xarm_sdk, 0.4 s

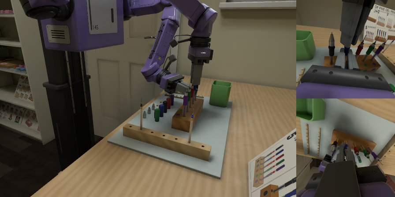R 531 -22 141, 0 0 -100, 44 -90 0, 11. L 526 -21 95, 93 -29 -21, -30 -95 0, 12. Base. Camera 630 -701 333, -36 86 -37, 92 39 2
right.set_servo_cartesian([530.5, -22.4, 140.8, -179.9, -0.2, 26.1])
right.set_gripper_position(99)
left.set_servo_cartesian([525.7, -21.0, 94.7, 179.9, -78.0, -17.4])
left.set_gripper_position(106)
base.move(0.0, 0.0, 0.0)

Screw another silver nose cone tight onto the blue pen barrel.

right.set_servo_cartesian([529.9, -21.9, 140.7, -180.0, 0.0, -31.9])
right.set_gripper_position(0)
left.set_servo_cartesian([526.0, -21.1, 94.5, 179.8, -78.0, -17.3])
left.set_gripper_position(0)
